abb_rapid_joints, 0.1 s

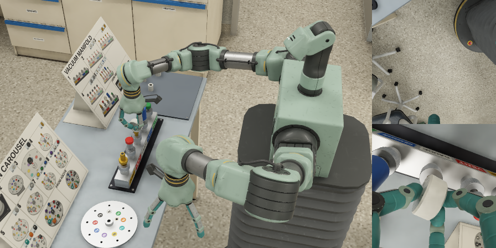R joints 76 19 -71 71 114 -122 13, 595 -116 998, 0 0 -100, 20 98 0, 17, tips 0 -23 147, 9 10 143, -9 10 143. L joints -9 126 10 130 -84 80 -72, 326 360 1162, 0 0 -100, 0 -100 0, 142, tips 0 82 147, 71 -41 147, -71 -41 147. Torso joints 455. Base. Camera 153 1093 2190, 15 -72 -68, -98 -21 1
T_ROB_R: MoveAbsJ [75.9,18.7,-71.3,71.3,114.3,-122.0,12.6], vmax, fine, tool0;
T_ROB_R: g_MoveTo 17.4;
T_ROB_R: Set_thumb [0.0,-23.3,146.8];
T_ROB_R: Set_index [8.6,10.2,142.8];
T_ROB_R: Set_middle [-8.8,10.2,142.6];
T_ROB_L: MoveAbsJ [-8.9,126.3,10.2,129.8,-84.1,79.6,-72.2], vmax, fine, tool0;
T_ROB_L: g_MoveTo 142.1;
T_ROB_L: Set_thumb [0.0,82.0,146.6];
T_ROB_L: Set_index [71.1,-41.1,146.5];
T_ROB_L: Set_middle [-71.1,-41.0,146.5];
Set_torso [454.9];
Set_base [0.0,0.0,0.0];

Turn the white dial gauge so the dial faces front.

T_ROB_R: MoveAbsJ [78.0,19.0,-75.4,70.2,115.2,-118.3,37.9], vmax, fine, tool0;
T_ROB_R: g_MoveTo 2.3;
T_ROB_R: Set_thumb [0.0,-15.4,143.8];
T_ROB_R: Set_index [11.6,6.2,142.8];
T_ROB_R: Set_middle [-11.8,7.2,142.6];
T_ROB_L: MoveAbsJ [-9.0,126.3,10.2,129.8,-84.1,79.5,-72.2], vmax, fine, tool0;
Set_base [-0.1,0.1,0.0];
